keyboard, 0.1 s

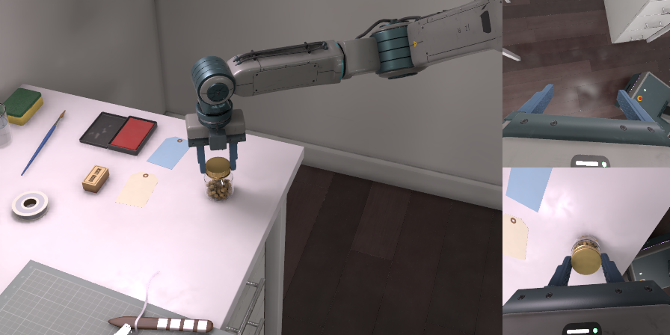R -72 987 1091, 1 100 1, 99 -1 15, 50. L 120 899 171, -31 90 29, 57 -7 82, 110. Camera 1065, 0 67 74, 100 0 0

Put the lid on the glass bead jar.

R> z15
